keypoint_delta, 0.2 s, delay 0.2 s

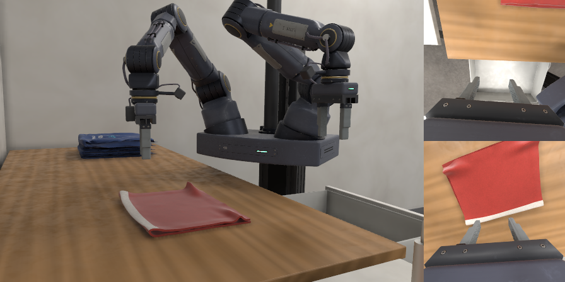R -163 136 893, 0 100 1, 24 1 -97, 63. L 297 84 891, 2 100 1, -38 0 92, 66. Base. Camera 1086, 0 12 99, 100 -1 0

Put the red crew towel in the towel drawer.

R491508475482500497513499498 L500500500
